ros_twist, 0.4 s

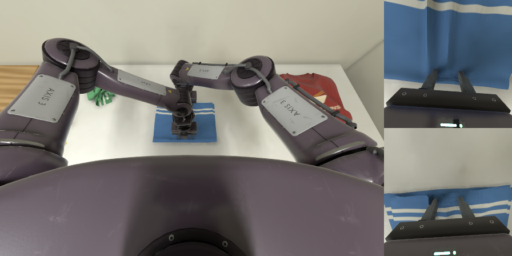R 558 34 817, 11 0 -99, 0 -100 0, 50. L 377 36 816, 0 0 -100, 0 -100 0, 51. Base. Head 0 66. Camera 116 1 1508, 40 0 -92, 0 -100 0

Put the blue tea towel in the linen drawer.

right_twist: {linear: {x: 0.004, y: -0.029, z: 0.066}, angular: {x: 0.00, y: -0.01, z: 0.00}}
right_gripper: {position: 0.047}
left_twist: {linear: {x: -0.009, y: -0.029, z: 0.069}, angular: {x: 0.00, y: 0.00, z: 0.00}}
left_gripper: {position: 0.047}
cmd_vel: {linear: {x: 0.000, y: 0.000}, angular: {z: 0.000}}
head: {pan: 0.00, tilt: 0.00}
